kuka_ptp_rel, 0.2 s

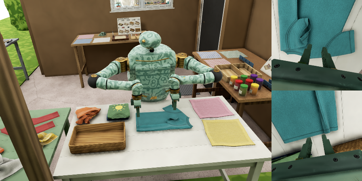R joints 101 42 -97 125 110 -100 27, 430 -146 886, 11 1 -99, 99 -4 11, 30. L joints 95 38 -91 131 113 -109 37, 380 122 886, 7 0 -100, -100 3 -7, 30. Torso joints 253. Base. Camera 1634 -200 1736, -88 3 -48, 7 100 -5

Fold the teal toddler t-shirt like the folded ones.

R: PTP_REL {A1 0.48, A2 -0.29, A3 -0.01, A4 -0.81, A5 1.83, A6 -0.46, A7 -0.54}
L: PTP_REL {A1 0.39, A2 -0.11, A3 0.05, A4 -0.31, A5 0.95, A6 -0.12, A7 -0.17}
